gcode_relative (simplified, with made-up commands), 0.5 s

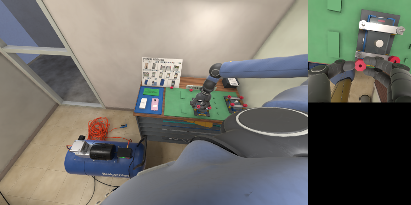R 442 -635 91, 0 0 -100, -49 -87 0, 19, tips 0 -22 159, 15 19 160, -15 20 160. Base. Head -28 52. Camera 120 -46 878, 54 -28 -79, -47 -88 0

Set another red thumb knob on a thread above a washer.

G91 G1 X16.6 Y-3.9 Z-7.2 A-0.1 B-0.3 C0.1 S4.8
